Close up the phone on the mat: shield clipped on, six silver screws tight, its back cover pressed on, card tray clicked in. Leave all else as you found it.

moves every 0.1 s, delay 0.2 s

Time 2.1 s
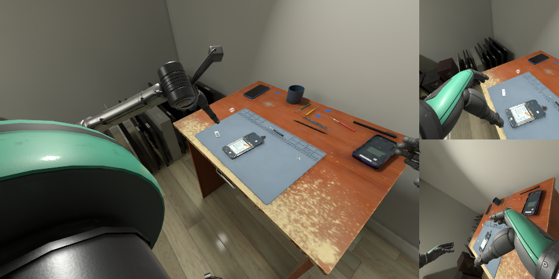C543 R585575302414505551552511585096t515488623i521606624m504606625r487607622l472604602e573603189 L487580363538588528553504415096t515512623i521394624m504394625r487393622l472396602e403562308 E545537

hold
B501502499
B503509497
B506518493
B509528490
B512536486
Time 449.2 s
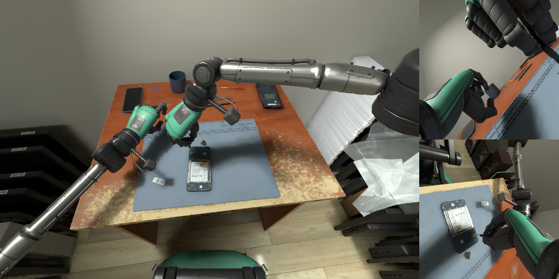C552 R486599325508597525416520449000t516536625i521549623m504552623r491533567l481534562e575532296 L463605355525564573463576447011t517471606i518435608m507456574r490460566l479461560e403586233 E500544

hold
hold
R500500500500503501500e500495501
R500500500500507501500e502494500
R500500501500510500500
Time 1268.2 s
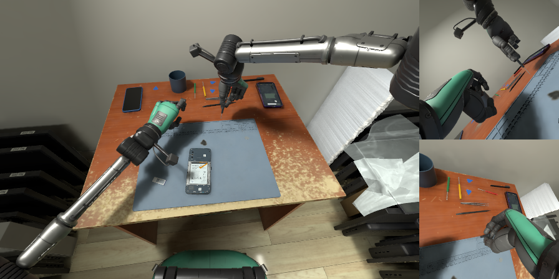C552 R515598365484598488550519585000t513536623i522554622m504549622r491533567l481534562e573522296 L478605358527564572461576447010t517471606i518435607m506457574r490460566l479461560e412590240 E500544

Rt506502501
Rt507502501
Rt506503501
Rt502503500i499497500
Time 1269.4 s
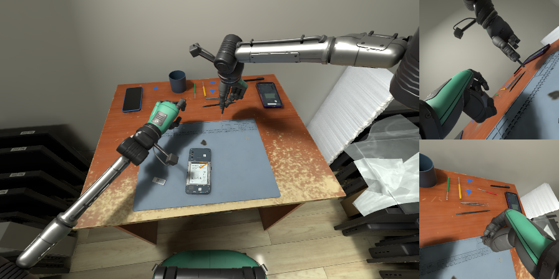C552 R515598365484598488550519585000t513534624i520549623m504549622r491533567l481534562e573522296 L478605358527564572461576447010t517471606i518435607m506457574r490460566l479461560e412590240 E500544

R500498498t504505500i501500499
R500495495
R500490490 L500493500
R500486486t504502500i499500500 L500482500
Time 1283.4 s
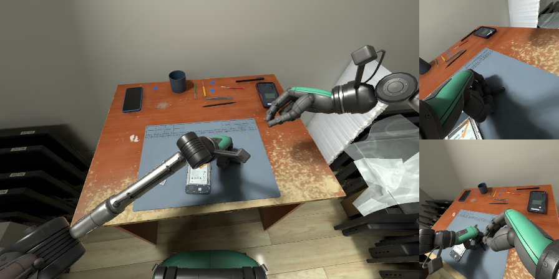C552 R540576324427563473479517596000t515537624i520550623m504549622r491533567l481534562e626541243 L517621320525596492469500405000t518464606i519447608m507456568r491460560l479460554e426591256 E500544

L500497500
L500494500i500503499m500499498r500499498l500499499
L500491500t500498499i500502499m500499500r500499500
L500489500m500500502r500499501l500500501
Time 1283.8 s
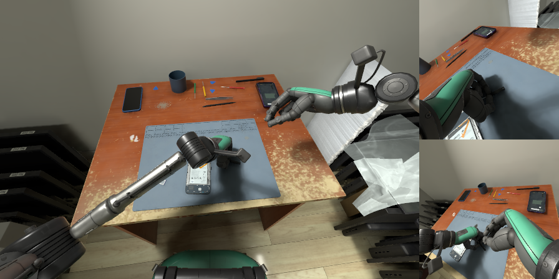C552 R540576325427563473479517596000t515537624i520550623m504549622r491533567l481534562e626541243 L517620320525596491469500405000t518464606i519447608m507456564r490459557l478459552e426591256 E500544

L500488499m500500503r500500502l500501502
L500484499r500500502
L500481500500500499500
L498481502500498495500
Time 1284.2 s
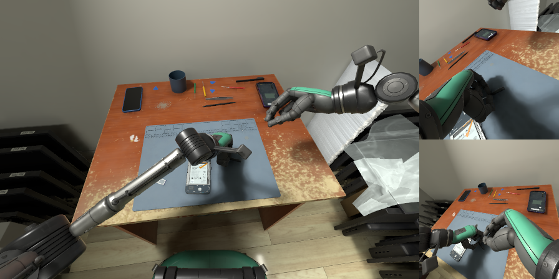C552 R540576325427563473479517596000t515537624i520550623m504549622r491533567l481534562e626541243 L517616319525596492469500405000t518464606i519447608m507456566r490458559l478459553e426590257 E500544

L497484503499496490500m500500501r500500501l501500501
L495489504497494486500
L494492504497492484500e488503485
L493494505497491482500e488503482
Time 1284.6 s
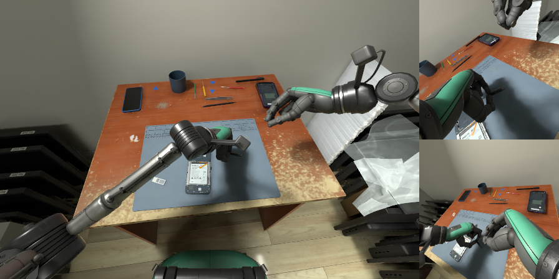C552 R540576324427563473479517596000t515537624i520550623m504549622r491533567l481534562e626541243 L517609320534594492472502404000t518464606i519447608m507456567r490458560l479460554e425591255 E500544

L493494504497492482500
L493494505497492482500
L494494504498492482500
L495495504498491482500
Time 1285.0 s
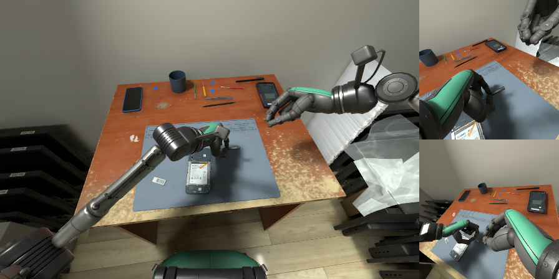C552 R540576324427563473479517596000t515537624i520550623m504549622r491533567l481534562e626541243 L515606322556582493484502401000t518464606i519447608m507456567r490458560l479460555e421592248 E500544

L495495504497492482500
L496496504497493485500
L496497503498495489500
L498499501499497494500
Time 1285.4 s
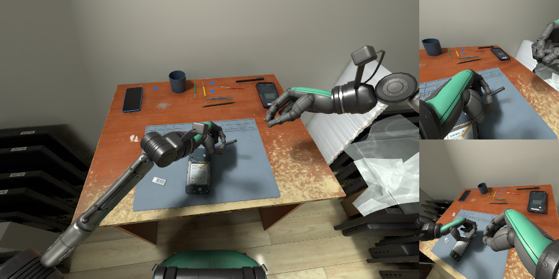C552 R540576324427563473479517596000t515537624i520550623m504549622r491533567l481534562e626541243 L513603325577564498497501400000t518464606i519447608m507456567r490458560l479460555e420594240 E500544

hold
hold
Rt501495500i501505502m500505502
Rt502492501i500505502
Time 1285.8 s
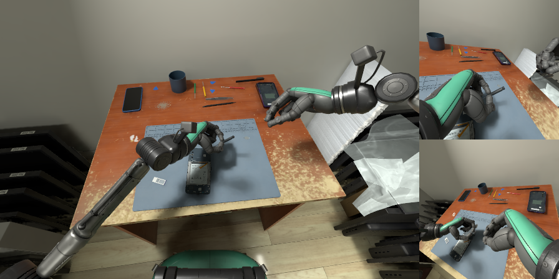C552 R540576325427563473479517596000t515537624i520550623m504549622r491533567l481534562e626541243 L513602325580560499500500400000t518464606i519447608m507456567r490458560l479460555e420594238 E500544

Rt502491501m500505502
Rt501490501i500503501m500504501
Rt500491500
Rt499491500i500502500
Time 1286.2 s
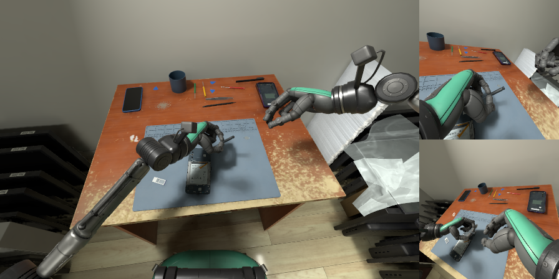C552 R540576325427563473479517596011t517529625i521554625m504554624r491533567l481534562e626541243 L513602325580560499500500400000t518464606i519447608m507456567r490458560l479460555e420594238 E500544

Rt499491500
Rt499491500i500501500
Rt499493499
hold
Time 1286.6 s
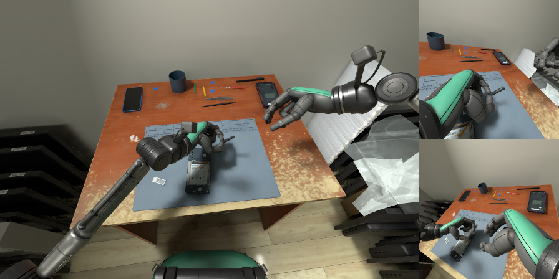C552 R540576325427563473479517596025t516517626i521556625m504557625r491533567l481534562e626541243 L513602325580560499499500400000t518464606i519447608m507456567r490458560l479460555e420594238 E500544

hold
Rt500503500i500494498m500495497
hold
Rt500503500i500494498m500495498
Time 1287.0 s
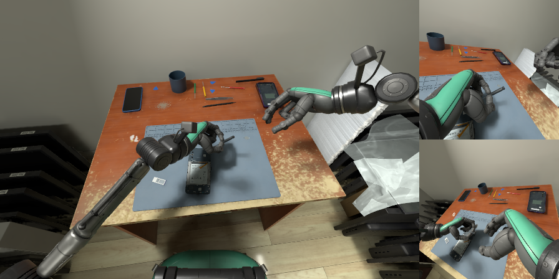C552 R540576325427563473479517596030t515512625i521557625m504557625r491533567l481534562e626541243 L513602325580560499499500400000t518464606i519447608m507456567r490458560l479460555e420594238 E500544

Rm500497499
hold
hold
hold
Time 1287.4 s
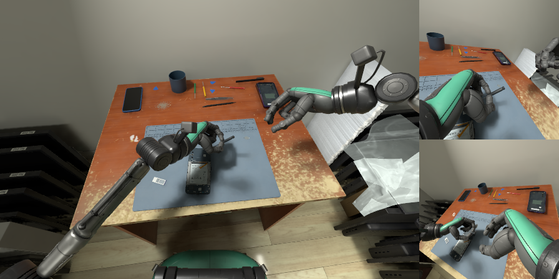C552 R540576325427563473479517596020t515516625i521550623m504550622r491533567l481534562e626541243 L513602325580560499500500400000t518464606i519447608m507456567r490458560l479460555e420594238 E500544

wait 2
R492506501499499499500t500499500
R484513503
R474521506498498498500
R469525507497498497500
R470523506498497497500
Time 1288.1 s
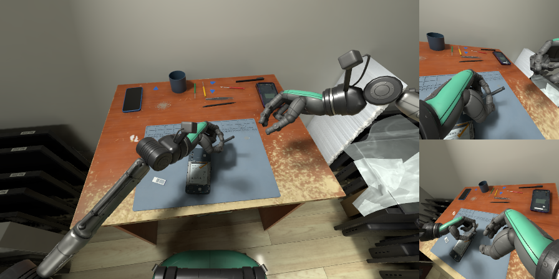C552 R533583326429563470477520595020t515515625i521550623m504550622r491533567l481534562e624546247 L513602325580560499500500400000t518464606i519447608m507456567r490458560l479460555e420594238 E500544

R478518504499498498500
R488509502
R496503501
hold
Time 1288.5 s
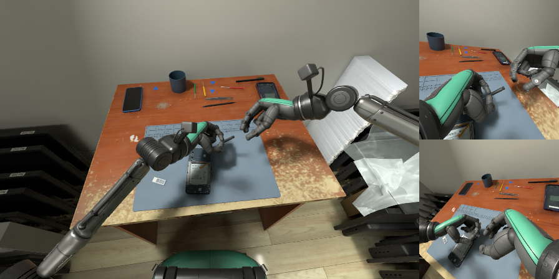C552 R525589327431564467475522594020t515515625i521550623m504550622r491533567l481534562e619553254 L513602325580560499500500400000t518464606i519447608m507456567r490458560l479460555e420594238 E500544

hold
R498501499501502500500
R495503497502503500500
R491505496503505500500
